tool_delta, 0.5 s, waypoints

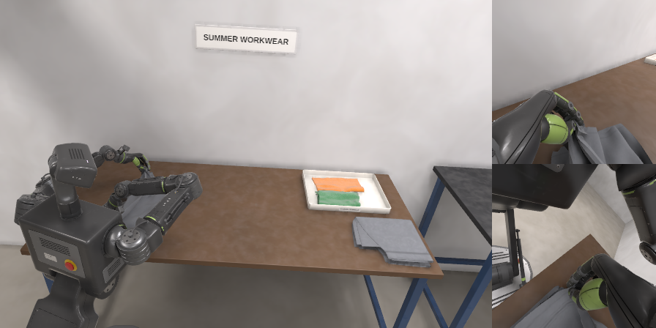R -555 1082 1176, 0 100 1, -96 0 -26, 0, tips 13 45 122, 21 56 126, 3 56 125, -12 50 121, -28 52 110. L -468 1032 1594, 59 80 -10, -29 10 -95, 0, tips 11 -55 118, 25 -50 123, 4 -60 127, -13 -50 122, -27 -51 109. Base. Camera 1154, 2 52 85, 100 -5 0

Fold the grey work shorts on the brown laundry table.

R503493491499500503501t505514494i499488496m501494497r500500500l500501500 L515498495501496504500t509479487i494514492m501517492r500500500l500500500 B500500500
